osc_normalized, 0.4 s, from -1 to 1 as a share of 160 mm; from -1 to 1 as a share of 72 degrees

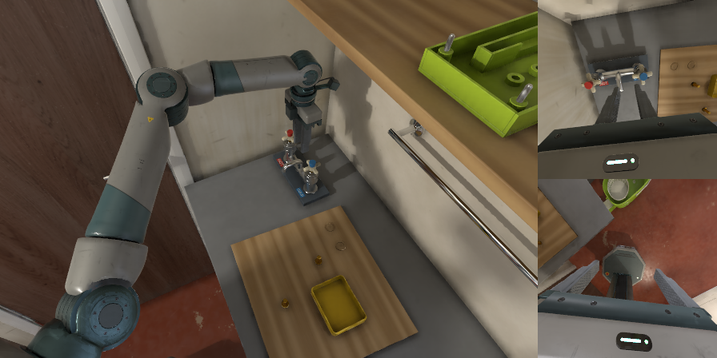R 362 3 328, 0 0 -100, 0 -100 0, 128. L 232 881 206, 0 -1 -100, 72 -70 1, 34. Camera 431 201 956, -26 55 -79, 93 36 -5

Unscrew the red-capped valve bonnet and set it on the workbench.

[0.000, 0.000, 0.000, 0.000, 0.000, 0.000, -1.00, -0.032, 0.078, -0.049, 0.000, 0.000, 0.000, 0.46]
